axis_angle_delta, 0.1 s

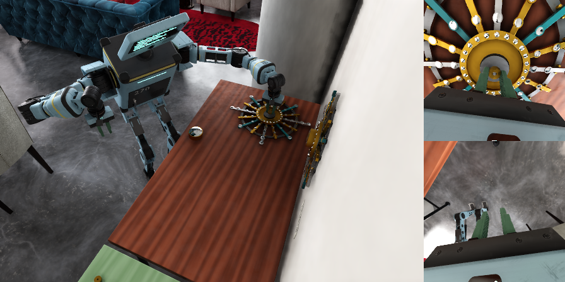R 355 -344 198, 1 0 -100, 0 -100 0, 26. L 589 515 54, 0 0 -100, -90 -44 0, 24. Base. Camera 1370 -453 1120, -55 39 -74, 58 82 0

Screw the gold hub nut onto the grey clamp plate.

right position: 0.1 0.0 0.0
left position: 0.2 -0.3 -0.4; rotation: -0.02 0.00 -1.00 26.0; gripper: 0.0
base: 0.0 0.0 0.0
